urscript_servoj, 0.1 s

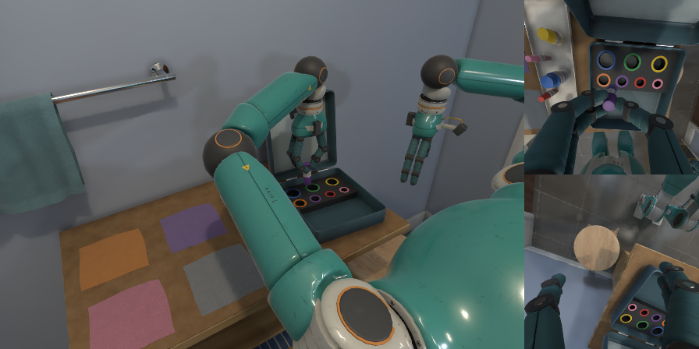R joints 103 106 -39 132 119 -100 -51, 364 -298 130, 0 1 -100, -34 94 1, 126, tips 0 -75 145, 12 74 146, -12 74 147. L joints 139 30 -72 71 -77 102 -27, 523 -70 142, 0 0 -100, -18 -98 0, 6, tips 0 12 145, 12 -13 146, -12 -11 146. Torso joints 269. Camera -40 427 593, 71 -45 -54, -56 -83 -5
servoj([1.8023, 1.8479, -0.6826, 2.2986, 2.0850, -1.7540, -0.8878]) # right
rq_move(0) # right
set_thumb([0.000, -0.075, 0.145]) # right
set_index([0.012, 0.074, 0.146]) # right
set_middle([-0.012, 0.074, 0.147]) # right
servoj([2.4315, 0.5236, -1.2551, 1.2454, -1.3383, 1.7730, -0.4637]) # left
rq_move(242) # left
set_thumb([0.000, 0.012, 0.145]) # left
set_index([0.012, -0.013, 0.146]) # left
set_middle([-0.012, -0.011, 0.146]) # left
set_torso([0.269])

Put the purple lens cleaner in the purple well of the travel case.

set_thumb([0.000, -0.075, 0.146]) # right
servoj([2.4194, 0.4764, -1.2656, 1.2277, -1.3595, 1.7404, -0.4550]) # left
rq_move(255) # left
set_thumb([0.000, 0.005, 0.142]) # left
set_index([0.012, -0.005, 0.144]) # left
set_middle([-0.012, -0.006, 0.144]) # left
